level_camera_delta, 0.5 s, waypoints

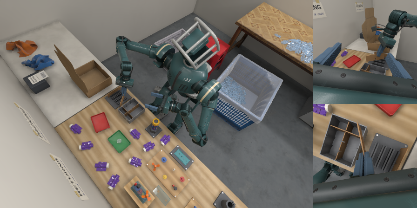R -117 976 614, -9 91 -41, -98 0 20, 1. L 58 821 487, -95 7 30, 31 34 89, 110. Base. Camera 1098, 10 87 49, 99 -11 0

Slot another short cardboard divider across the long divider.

R527498461499432500499 L500500500 B500500500
